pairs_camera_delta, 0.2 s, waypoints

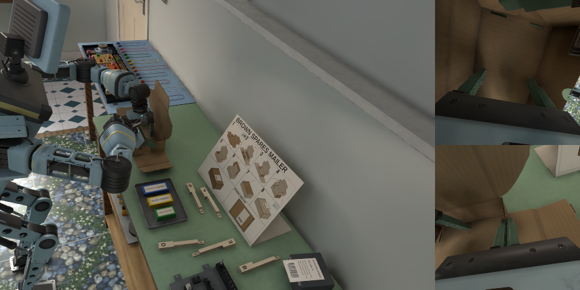R -278 0 1531, 59 36 72, 44 60 -67, 2. L -353 -44 1617, -7 89 46, -89 15 -44, 89. Base. Camera 1017, 14 -78 -61

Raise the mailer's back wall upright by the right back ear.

R: position x=+0 y=+3 z=+3 rotation rx=-0.7 ry=-0.8 rz=+0.8 grip=+3 | L: position x=-29 y=-94 z=-5 rotation rx=+10.1 ry=-1.5 rz=+3.5 grip=+16 | base forward=+0 left=+0 turn_left=+0.0
